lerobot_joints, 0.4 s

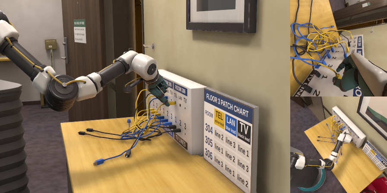R joints 22 42 89 60 -63 -76, 572 -453 168, 53 -31 -79, 50 87 0, 8, tips 16 31 124, 15 64 126, 6 43 69, -10 40 62, -21 40 56. Torso joints 444. Base. Camera -567 -1503 496, 69 70 -19, 71 -70 -2
{"j1.pos": 21.5, "j2.pos": 41.7, "j3.pos": 88.6, "j4.pos": 60.0, "j5.pos": -62.9, "j6.pos": -75.6, "grip.pos": 8, "thumb_x.pos": 16.0, "thumb_y.pos": 30.8, "thumb_z.pos": 123.6, "index_x.pos": 15.3, "index_y.pos": 63.7, "index_z.pos": 125.7, "middle_x.pos": 6.5, "middle_y.pos": 43.3, "middle_z.pos": 69.1, "ring_x.pos": -9.7, "ring_y.pos": 40.1, "ring_z.pos": 62.0, "little_x.pos": -21.4, "little_y.pos": 39.7, "little_z.pos": 55.7, "t1.pos": 443.9, "forward.pos": 0.0, "left.pos": 0.0, "turn_left.pos": 0.0}

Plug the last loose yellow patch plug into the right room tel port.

{"j1.pos": 22.6, "j2.pos": 41.1, "j3.pos": 87.5, "j4.pos": 59.6, "j5.pos": -63.3, "j6.pos": -76.3, "grip.pos": 0, "thumb_x.pos": 15.2, "thumb_y.pos": 36.0, "thumb_z.pos": 124.7, "index_x.pos": 16.5, "index_y.pos": 55.5, "index_z.pos": 125.9, "middle_x.pos": 6.4, "middle_y.pos": 43.9, "middle_z.pos": 74.3, "ring_x.pos": -9.7, "ring_y.pos": 40.1, "ring_z.pos": 66.0, "little_x.pos": -20.9, "little_y.pos": 38.8, "little_z.pos": 59.3, "t1.pos": 443.9, "forward.pos": 0.0, "left.pos": -0.1, "turn_left.pos": 0.0}
